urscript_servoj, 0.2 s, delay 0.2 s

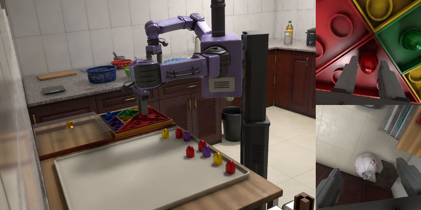R joints 150 61 46 123 85 104 -140, 400 -245 200, 0 0 -100, 36 93 0, 94. L joints 92 42 83 118 -60 -101 -37, 413 101 51, 0 0 -100, 57 -82 0, 37. Torso joints 726. Base. Camera 94 1388 502, 18 -93 -31, -98 -16 -8
servoj([2.6123, 1.0610, 0.8033, 2.1545, 1.4811, 1.8078, -2.4470]) # right
rq_move(0) # right
servoj([1.6010, 0.7263, 1.4446, 2.0586, -1.0487, -1.7706, -0.6488]) # left
rq_move(155) # left
set_torso([0.726])
set_base([0.000, 0.000, 0.0000])

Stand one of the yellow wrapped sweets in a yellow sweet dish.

servoj([2.6116, 1.0618, 0.8028, 2.1552, 1.4805, 1.8067, -2.4464]) # right
servoj([1.6986, 0.7302, 1.4872, 2.0621, -0.8954, -1.8548, -0.6158]) # left
set_base([0.000, 0.000, 0.0002])
